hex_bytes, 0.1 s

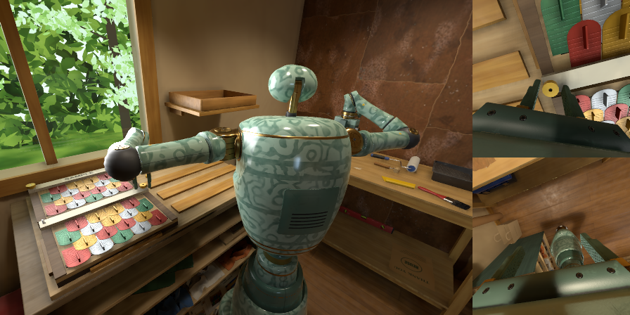R 583 326 1072, -1 100 0, 65 1 -76, 110. L -370 489 779, -1 100 -1, -95 -1 -31, 42. Base. Camera 567, 2 40 92, 100 -6 0

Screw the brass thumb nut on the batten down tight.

8008008008008008000008008008008008008009E4800800800
